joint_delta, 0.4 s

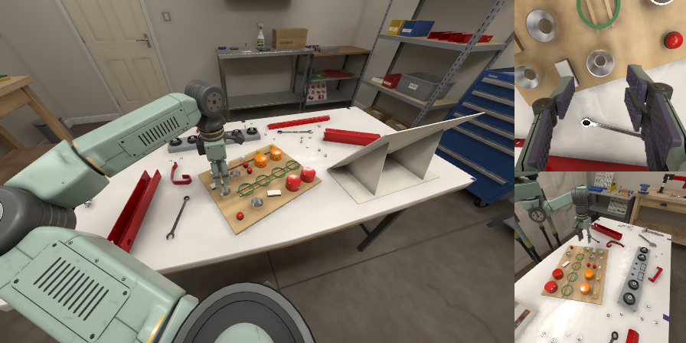R joints -64 105 74 112 70 99 32, 652 36 118, 0 0 -100, -99 -10 0, 55. Torso joints 577. Base. Head -10 43. Camera 237 -14 511, 72 -12 -69, -17 -99 0

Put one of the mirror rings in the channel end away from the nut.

R497470542530542467491500
